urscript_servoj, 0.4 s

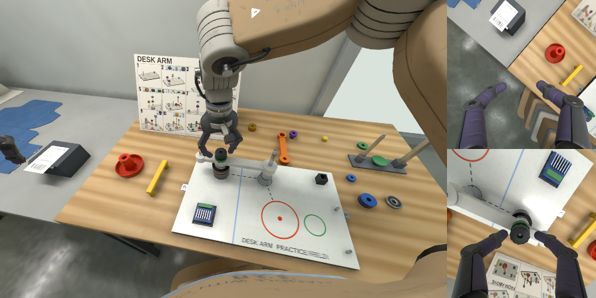R joints 124 -2 -122 85 -59 35 86, 409 -76 951, -1 0 -100, -3 100 0, 46, tips 0 -32 146, 0 30 146. L joints 157 47 -125 125 -81 25 -92, 360 356 1077, 28 10 -95, 35 -94 0, 52, tips 0 34 146, 0 -34 146. Torso joints 456. Base. Head -13 49. Camera 101 -16 1322, 64 -15 -75, -22 -98 0
servoj([2.1677, -0.0423, -2.1231, 1.4838, -1.0373, 0.6143, 1.5033]) # right
rq_move(162) # right
set_thumb([0.000, -0.032, 0.146]) # right
set_index([0.000, 0.030, 0.146]) # right
servoj([2.7416, 0.8244, -2.1855, 2.1798, -1.4092, 0.4396, -1.6031]) # left
rq_move(151) # left
set_thumb([0.000, 0.034, 0.146]) # left
set_index([0.000, -0.034, 0.146]) # left
set_torso([0.456])
set_base([0.000, 0.000, 0.0000])
set_head([-0.2219, 0.8494])

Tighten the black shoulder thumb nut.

servoj([2.2546, -0.0911, -2.2734, 1.5194, -0.8311, 0.6899, 0.6232]) # right
rq_move(164) # right
set_thumb([0.000, -0.031, 0.146]) # right
servoj([2.7422, 0.8239, -2.1853, 2.1786, -1.4096, 0.4406, -1.6042]) # left
rq_move(150) # left
set_thumb([0.000, 0.035, 0.146]) # left
set_base([0.000, 0.000, -0.0001])
